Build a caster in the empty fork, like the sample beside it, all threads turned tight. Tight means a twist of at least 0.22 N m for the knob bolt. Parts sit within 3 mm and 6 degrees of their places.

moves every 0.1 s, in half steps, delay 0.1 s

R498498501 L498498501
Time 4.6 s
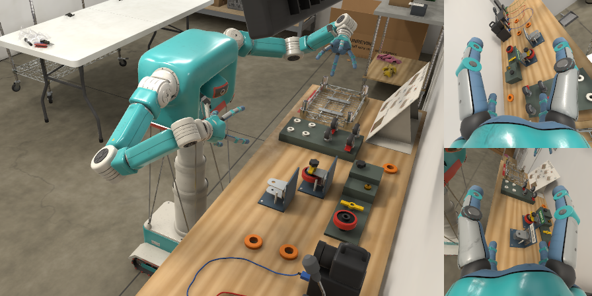C534 R513673539561533572567528431126t500427623i572500623m500572623r428500623e422695515 L620658645470543415405490528126t500573623i573500623m500427623r427500623e591679727

R498492501e512512503 L498490501
R498476501e531520507 L498476501e499478502
R500462500e541514510 L500460500e498462501
R500458500e540500512 L500456500e498456501
R499464502e534498512 L498464499e498464501
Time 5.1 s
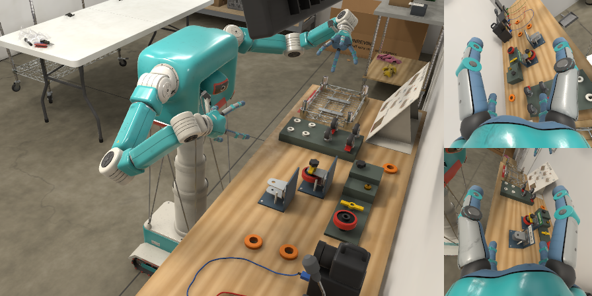C534 R513668539561533572567528431126t500427623i572500623m500572623r428500623e427698516 L620653645470543415405491528126t500573623i573500623m500427623r427500623e590674728

R499478502e529506508 L498480501e498480501
Re519510506
L500498500
hold
hold
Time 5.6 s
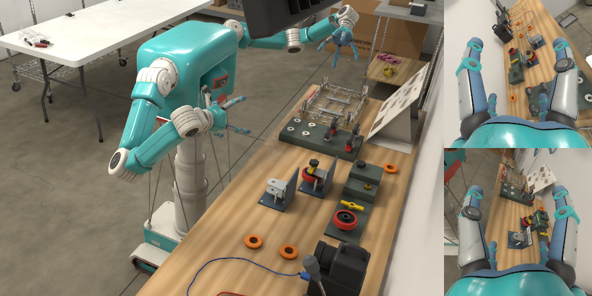C534 R513664539561533572567528431126t500427623i572500623m500572623r428500623e434698518 L620649645470543415405490528126t500573623i573500623m500427623r427500623e590669728

hold
B499500497
B497500489
B495500477
R494496500 B492500465
L496496499 B490499455
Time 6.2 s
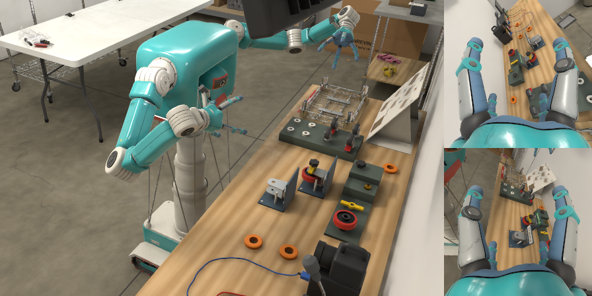C534 R510664539563533570565528429126t500427623i572500623m500572623r428500623e429698520 L619650642468543415405490531126t500573623i573500623m500427623r427500623e591669725

R496498501 B487498445
L501498498 B485497435
B484496425
L498498499 B483494417
R499498498 B482493408
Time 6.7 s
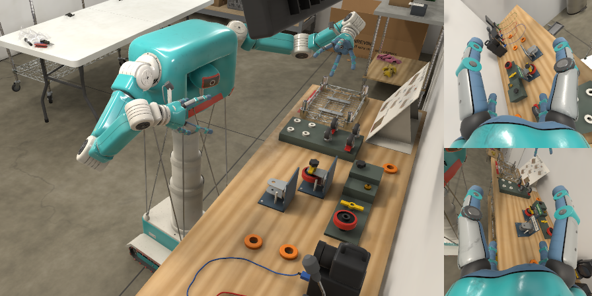C534 R481664540576533557549528418126t500427623i572500623m500572623r428500623e396698540 L609649619452543423414490549126t500573623i573500623m500427623r427500623e599669704

B481492401
L498496499 B481490397
B482488396
B484487396
B486485400
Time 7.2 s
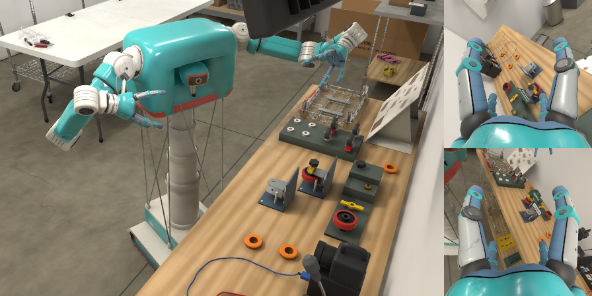C534 R449664549587533537529528408126t500427623i572500623m500572623r428500623e369698565 L592649595435543437427490568126t500573623i573500623m500427623r427500623e603669683

B488484407
B490482415
B492481426
B494479440
L502498501 B496478456
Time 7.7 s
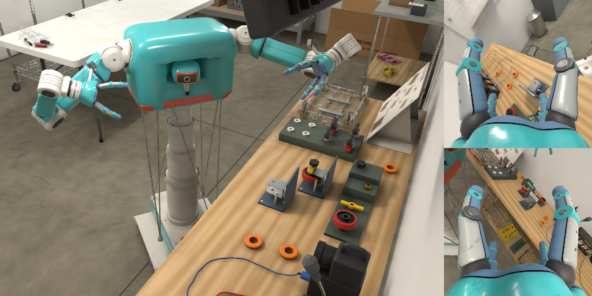C534 R419664563593533514505528404126t500427623i572500623m500572623r428500623e344698601 L569649572421543455447490584126t500573623i573500623m500427623r427500623e601669652

R502498499 L503498503 B498476472
hold
R502498501
hold
L498496506
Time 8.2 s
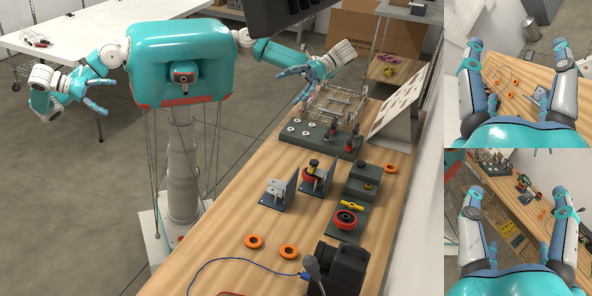C534 R413665566594533508498528404126t500427623i572500623m500572623r428500623e342698608 L563650566419543461453490588126t500573623i573500623m500427623r427500623e601669645

hold
L502498501
hold
hold
hold
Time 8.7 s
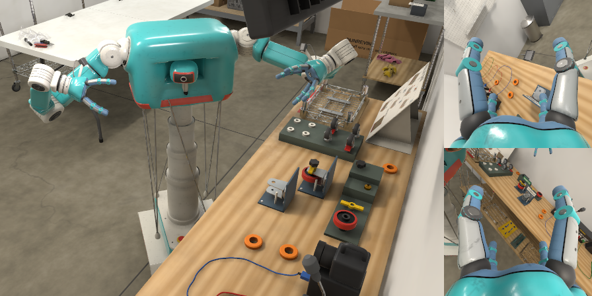C534 R413664566594533508498528404126t500427623i572500623m500572623r428500623e342698608 L563649566419543461453490588126t500573623i573500623m500427623r427500623e601669645

hold
B501500496
B504500486
B507500469
R498500499 L497500497 B510499455
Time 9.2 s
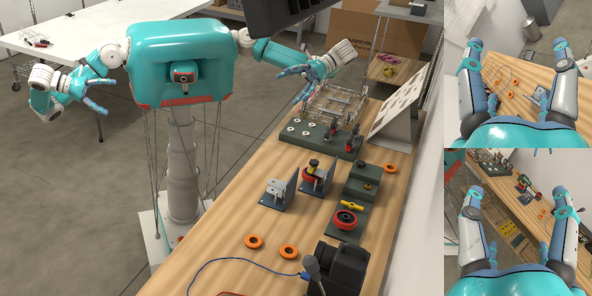C534 R411664567594533505495528404126t500427623i572500623m500572623r428500623e340698612 L561649563417543463455491589126t500573623i573500623m500427623r427500623e600669638

B514498447
R498498501 L499498498 B517497440
B517495439
B517493440
B517491445
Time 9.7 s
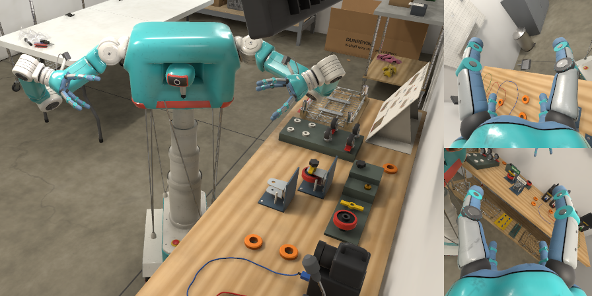C534 R392664574593533485475528407126t500427623i572500623m500572623r428500623e333698632 L538649536411543482476490596126t500573623i573500623m500427623r427500623e594669604

B516489455
R501498498 L500498500 B513487465
B509486478
R502498501 B505484494
R504496501 L505496506 B501483502
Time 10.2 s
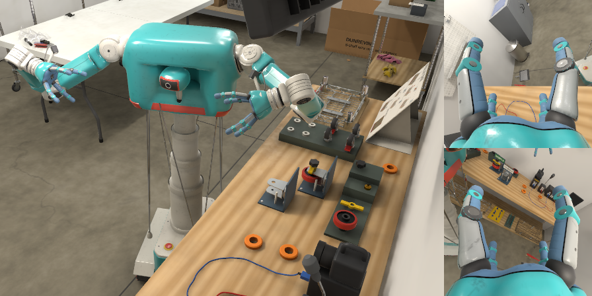C534 R376664583588533465455528415126t500427623i572500623m500572623r428500623e331698652 L510649515410543502497490599126t500573623i573500623m500427623r427500623e580669569

hold
R501496504
hold
hold
hold
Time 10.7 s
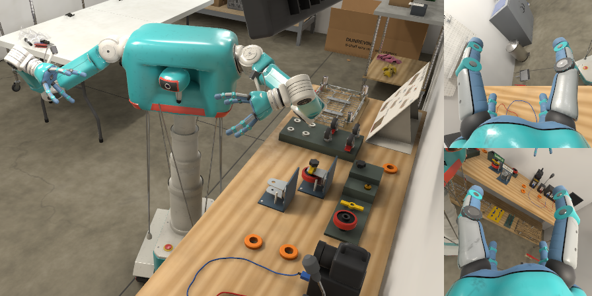C534 R376664582588533465456528415126t500427623i572500623m500572623r428500623e331698650 L511649514410543501497490599126t500573623i573500623m500427623r427500623e580669569

L516496501501498496500t500498501i498500501m500502501r502500501 B500500500
L536496498500496492500t500488504i482500505m500518505r518500505
L563498491500494485500t500497500i497500500m500503500r503500500
R500496506 L581496494500492479500t500490503i483500504m500517504r517500504
R499496510 L593492496499490475500t500474502i461500500m500539500r539500500
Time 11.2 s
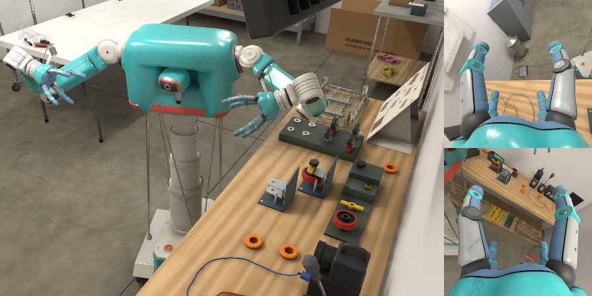C534 R377664580588533466456528415126t500427623i572500623m500572623r428500623e331698649 L522650513413550498492490599117t500566625i564500626m500436626r436500626e585664571

L599496489500488471500t500499500i498500500m500502500r502500500
L604498487500486471500t500490500i484500499m500516499r516500499
L605498491500486471500t500518495i526500495m500474495r473500495
L606500495499486468500
L604506493499486468500e518460524
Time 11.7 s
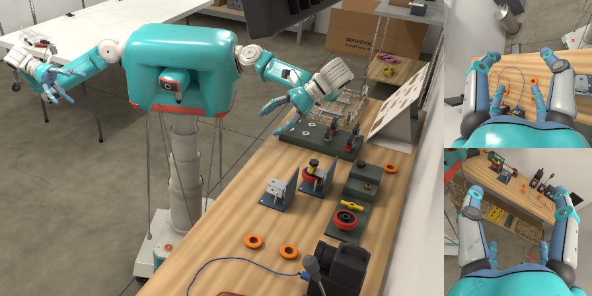C534 R376664582588533465456528415126t500427623i572500623m500572623r428500623e331698650 L546650510427568490480493598089t500555627i547500628m500453628r453500628e590655575

R501498498 L603518490497484468500i510500497m500490497r491500497e523464528
L601526490497482468500e521476527
R502496501 L598536493497482468500e521486527
L591546495495484467500e523496528
L583558495495484467500e525508530
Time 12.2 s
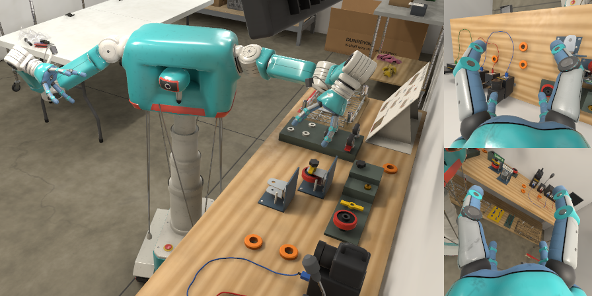C534 R376664582588533465456528415126t500427623i572500623m500572623r428500623e331698650 L573656507453586479465503594124t500569623i568500623m500432623r432500623e595647581

L573570494495482467500
L564578496492482469500
L555586497492482469500
L544592498492482469500
L536596498492482471500
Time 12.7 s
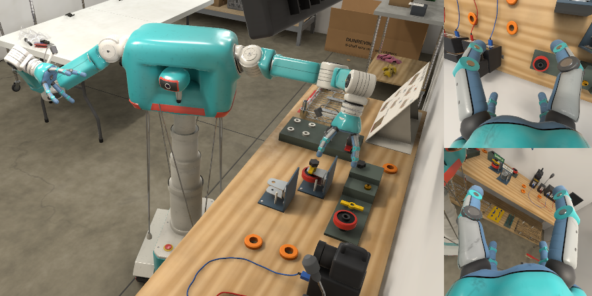C534 R377664582588533465456528415126t500427623i572500623m500572623r428500623e331698650 L593676505484594469454521586124t500569623i568500623m500432623r432500623e602650590

L527600500489484472500
L521602500489484472500
L512602501492484477500
L506600500497486482500
L504586501504488493500
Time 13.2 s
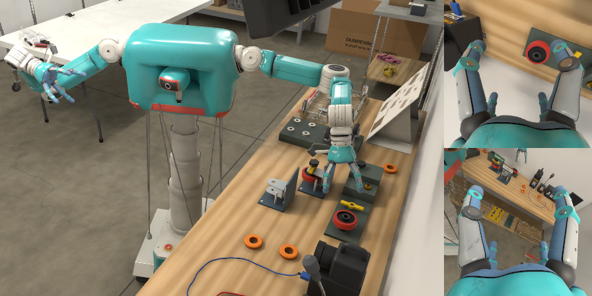C534 R376664582588533465456528415126t500427623i572500623m500572623r428500623e331698650 L601703505514591461449540576124t500569623i568500623m500432623r432500623e606657596

L502570501508492502500
L502544501507496506500
L502524501
L501508502
hold
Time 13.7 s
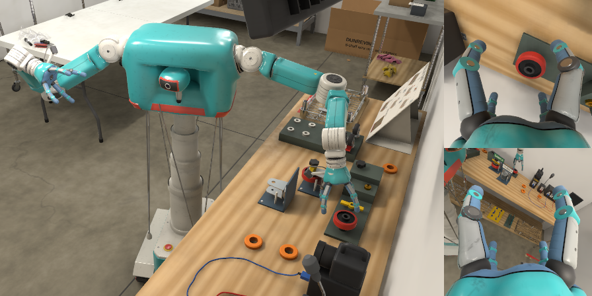C534 R376664582588533465456528415126t500427623i572500623m500572623r428500623e331698650 L602720504517593466444537574124t500569623i568500623m500432623r432500623e604665594

hold
hold
hold
hold
hold
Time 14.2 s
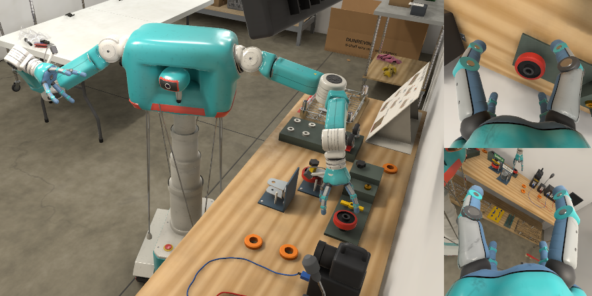C534 R376664582588533465456528415126t500427623i572500623m500572623r428500623e331698650 L602721504517593466444537574124t500569623i568500623m500432623r432500623e604665594

L499494502
hold
hold
hold
Lt500487502i489500502m500504500r504500500
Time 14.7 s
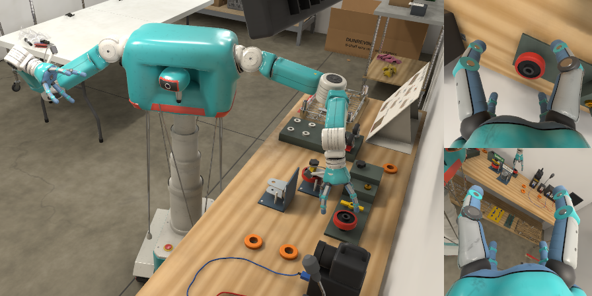C534 R376664582588533465456528415126t500427623i572500623m500572623r428500623e331698650 L602720505517593466445537574124t500569623i568500623m500432623r432500623e604665594

Lt500470504i478500504
Lt500471503i478500503
Lt500478500i478500501
Lt500487497i482500499
Lt500490497i486500498
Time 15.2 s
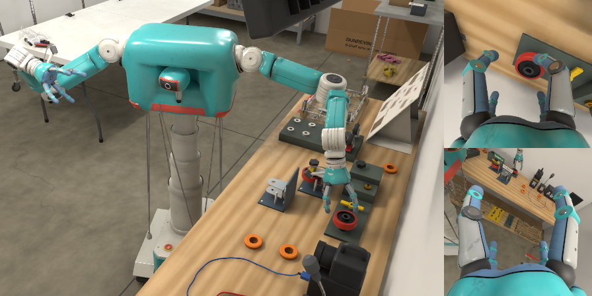C534 R376664582588533465456528415126t500427623i572500623m500572623r428500623e331698650 L602720505517593466445537574090t500539626i546500626m500436623r436500623e604665594

Lt500495498i490500497
hold
hold
hold
hold
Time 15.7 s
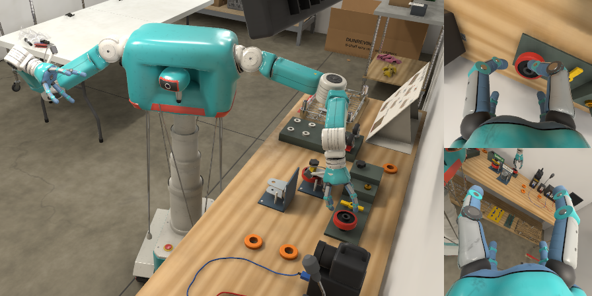C534 R376664582588533465456528415126t500427623i572500623m500572623r428500623e331698650 L602720505517593466445537574081t500530623i531500623m500436623r436500623e604665594

L504504501509500505500
L506514502519500508500
L508522500526500512500
L510526501529500515500
L512530503531500515500
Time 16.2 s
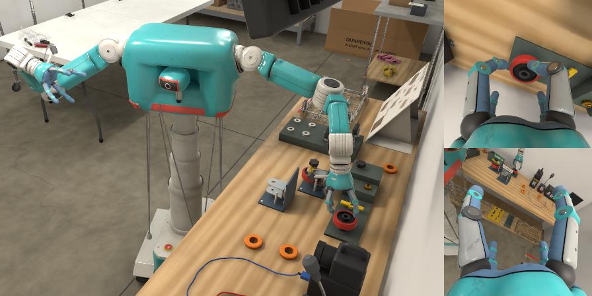C534 R376664582588533465456528415126t500427623i572500623m500572623r428500623e331698650 L603725505509598483442519579081t500530623i530500623m500436623r436500623e599668587

L509534505531500515500
L505538504522500511500
L503540503513500506500
L503530503
L502516501
